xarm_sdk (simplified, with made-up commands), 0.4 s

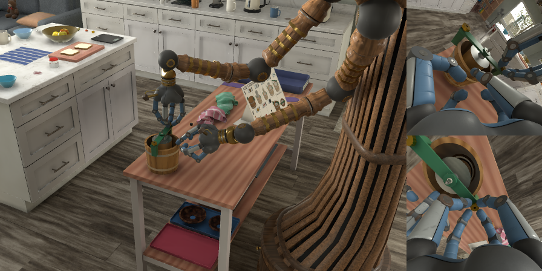R 732 -146 830, 0 0 -100, -20 -98 0, 22, tips 0 -21 177, 21 0 177, 0 21 177, -20 0 177. L 682 -45 787, 92 -25 -31, 30 -8 95, 15, tips 0 0 179, 34 0 132, 0 -34 132, -34 0 132. Base. Camera 615 1502 1714, -2 -87 -50, -100 1 2
right.set_servo_cartesian([731.6, -146.2, 829.7, 179.8, -0.3, -11.3])
right.set_gripper_position(96)
right.move_thumb(0.0, -21.1, 177.1)
right.move_index(21.0, 0.3, 177.3)
right.move_middle(0.4, 20.7, 176.9)
right.move_ring(-19.9, -0.2, 176.7)
left.set_servo_cartesian([681.7, -44.5, 787.0, 108.1, -0.1, 74.9])
left.set_gripper_position(64)
left.move_thumb(0.0, -0.2, 178.8)
left.move_index(33.9, 0.2, 132.3)
left.move_middle(0.0, -34.4, 131.9)
left.move_ring(-34.3, 0.2, 132.1)
base.move(0.0, 0.0, 0.0)

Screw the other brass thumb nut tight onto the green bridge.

right.set_servo_cartesian([732.0, -146.7, 829.5, 179.8, -0.2, 36.1])
right.set_gripper_position(127)
right.move_thumb(0.0, -25.1, 178.4)
right.move_index(25.0, -0.3, 178.0)
right.move_middle(0.4, 25.0, 177.6)
right.move_ring(-25.1, -0.2, 178.1)
left.set_servo_cartesian([681.6, -44.5, 786.2, 108.3, -0.1, 74.9])
left.set_gripper_position(48)
left.move_thumb(0.0, -3.6, 176.8)
left.move_index(33.6, 0.3, 132.9)
left.move_middle(0.1, -34.5, 131.8)
left.move_ring(-34.4, 0.2, 132.0)
base.move(0.0, 0.2, 0.0)
